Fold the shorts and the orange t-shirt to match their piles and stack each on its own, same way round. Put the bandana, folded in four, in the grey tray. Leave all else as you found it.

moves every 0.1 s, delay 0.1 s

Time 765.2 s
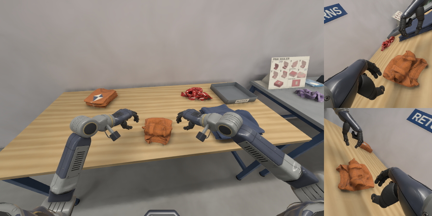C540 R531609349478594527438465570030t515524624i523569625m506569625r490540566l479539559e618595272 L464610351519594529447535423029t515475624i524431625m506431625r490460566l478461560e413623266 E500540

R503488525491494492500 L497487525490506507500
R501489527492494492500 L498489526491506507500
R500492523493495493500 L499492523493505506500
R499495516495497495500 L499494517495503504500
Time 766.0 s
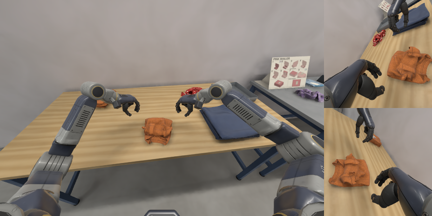C540 R533603364492599507425490566030t515524624i523569625m506569625r490540566l479539559e611577292 L463603365507599508434511426029t515475624i524431625m506431625r490460566l478461560e408601290 E500540

R496503504499502500500t500495500i500505500m500505500e496497505 L504504503499499501500t500504500i500496500m500496500
R491507508498504499500t500491500i500508500m500509500e492494510 L508507508t500509500i500491500m500491500
R486510512498506498500 L513510512498500502500
R484513515498508497500t500496500 L516512515497500503500
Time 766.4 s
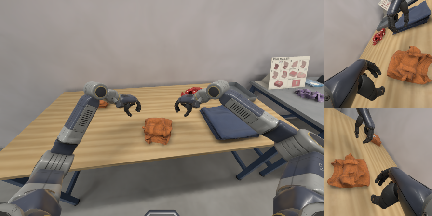C540 R531605366493600506427491568039t515520624i523574625m506574625r490540566l479539559e609575295 L464605367506600507434509425037t515479624i524427625m506427625r490460566l478461560e409600292 E500540

R482514516497509497500 L519514515497499503500
R481514514497508497500 L519515515497499503500
R481514513497508497500 L519515514497499503500e514492514
R481515512498507497500 L519515513497499502500
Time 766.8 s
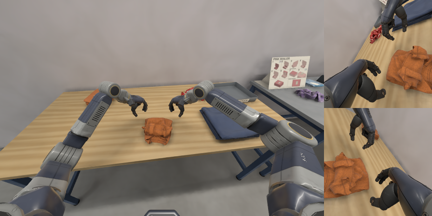C540 R524611373498600501436498576047t515516624i523577625m506578625r490540566l479539559e600574302 L471611374501600502434502425047t515484624i524422625m506422625r490460566l478461560e415598298 E500540

R481516511498506497500 L519515513498500502500
R481516509498505498500 L518515512498500502500
R485513507498504499500 L515513508499500502500
R489509504499502499500e486499507 L511510505499500502500
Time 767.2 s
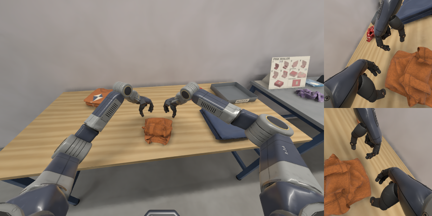C540 R515618378502600497443504582047t515516624i523577625m506578625r490540566l479539559e590574308 L480618380498600497435496424047t515484624i524422625m506422625r490460566l478461560e422595303 E500540

R495504501500501499500 L506504502
hold
L500499499
hold
